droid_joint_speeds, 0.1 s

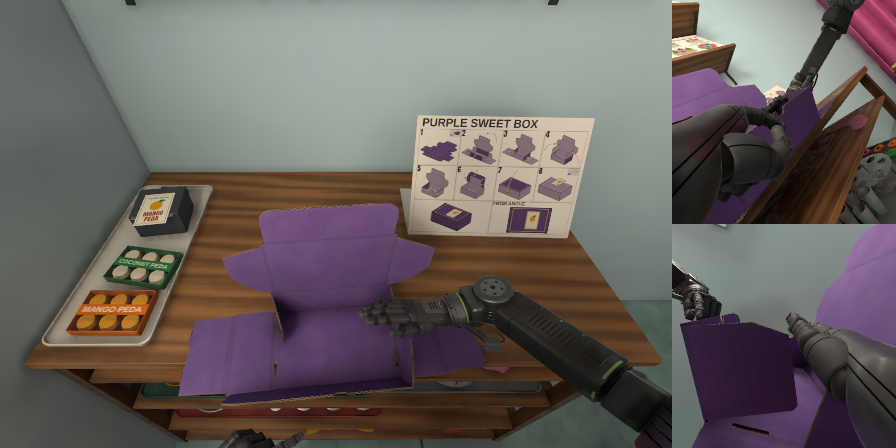R joints 24 44 -49 82 130 -68 -80, 384 -116 877, -33 59 -74, 19 81 56, 25, tips 47 87 63, 22 121 82, 3 129 85, -15 122 82, -34 103 72. L joints -51 13 1 121 103 -46 -108, 218 94 856, 40 -54 -74, -44 60 -67, 0, tips 28 -66 79, 24 -93 102, 5 -34 54, -8 -31 50, -19 -31 45. Torso joints 800. Base. Camera 127 0 1472, 70 -1 -72, -1 -100 0

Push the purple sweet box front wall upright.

[0.00, 0.01, 0.00, 0.03, 0.00, 0.01, 0.01, 0.69, 0.000, 0.000, 0.000, 0.000, 0.000, 0.000, 0.000, 0.000, 0.000, 0.000, 0.000, 0.000, 0.000, 0.000, 0.000, 0.40, 0.00, -0.83, -0.14, -0.55, 0.69, 0.29, 1.00, 0.000, 0.000, 0.000, 0.000, 0.000, 0.000, 0.000, 0.000, 0.000, 0.000, 0.000, 0.000, 0.000, 0.000, 0.000, -0.006, 0.000, 0.000, 0.00]
